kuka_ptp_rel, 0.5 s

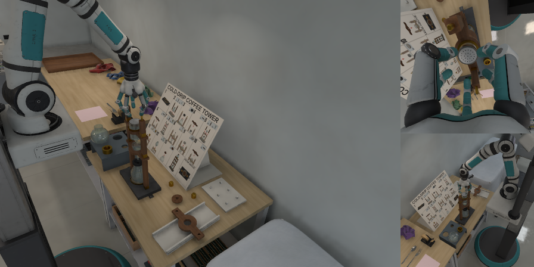R joints -14 10 130 0 39 -94, 442 97 434, 1 0 -100, -31 95 0, 69, tips 0 -43 147, 40 -13 146, 25 34 147, -25 34 146, -40 -13 147. Torso joints 882. Base. Camera 20 -925 1012, 52 66 -54, 81 -59 6

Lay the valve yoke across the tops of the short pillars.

PTP_REL {A1 11.06, A2 -5.42, A3 -1.30, A4 0.15, A5 6.76, A6 -11.15}
GRIP(108.1)
SET_thumb({thumb_x 0.0, thumb_y -16.9, thumb_z 0.1})
SET_index({index_x 16.6, index_y -5.7, index_z 0.1})
SET_middle({middle_x 10.0, middle_y 14.4, middle_z 0.1})
SET_ring({ring_x -10.0, ring_y 14.6, ring_z 0.1})
SET_little({little_x -16.9, little_y -5.1, little_z 0.1})
